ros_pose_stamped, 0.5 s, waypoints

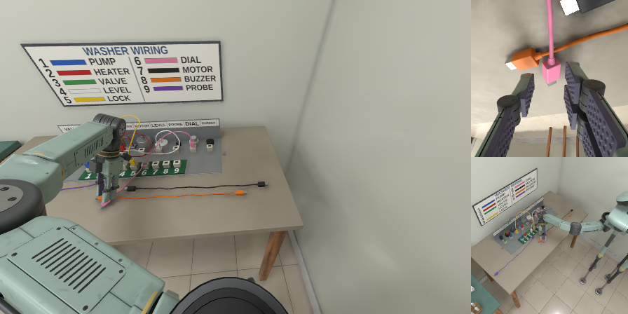R 653 420 44, -36 32 -88, -50 -86 -11, 32. Base. Head -5 42. Camera 239 -7 554, 74 -6 -67, -9 -100 0
pose: {position: {x: 0.6531, y: 0.4202, z: 0.0445}, orientation: {x: -0.938, y: 0.240, z: 0.221, w: 0.114}}
gripper: {position: 0.0320}
base: {forward: 0.0000, left: 0.0000, turn_left: 0.000}
head: {pan: -0.087, tilt: 0.732}

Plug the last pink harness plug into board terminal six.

pose: {position: {x: 0.6522, y: 0.4217, z: 0.0266}, orientation: {x: -0.939, y: 0.238, z: 0.221, w: 0.115}}
base: {forward: -0.0001, left: 0.0001, turn_left: 0.000}
head: {pan: -0.089, tilt: 0.732}
